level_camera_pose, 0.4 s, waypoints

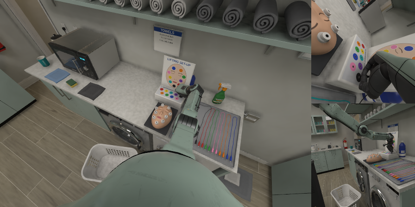R 221 817 713, 24 92 32, -72 -6 69, 0, tips 21 48 127, 26 61 129, 8 54 76, -13 52 67. Base. Camera 909, 0 79 61, 100 0 0
R555704428524592532428494569000t500500500i500500500m500500500r500500500 B500500500

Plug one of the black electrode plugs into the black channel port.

R555707429524591532428494569000t503513494i502489494m500500501r500499502
